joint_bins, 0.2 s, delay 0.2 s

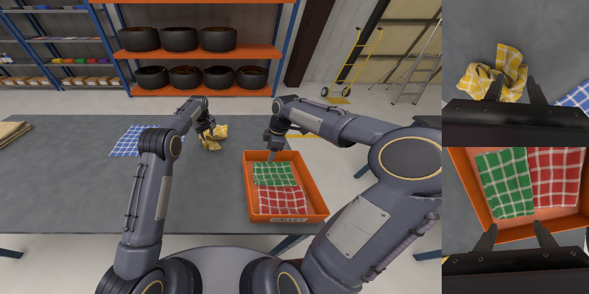R joints -6 23 4 86 -22 76 -65, 483 -211 1002, 0 1 -100, -99 15 0, 66. L joints -19 62 -15 40 -3 73 44, 682 74 927, 15 -10 -98, -52 84 -17, 42. Torso joints 453. Base. Head 0 45. Camera 55 -1 1469, 71 0 -71, 0 -100 0

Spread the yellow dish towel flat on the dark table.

128 122 129 136 128 126 126 153 127 135 125 118 133 134 157 97 128 128 128 128 128 128
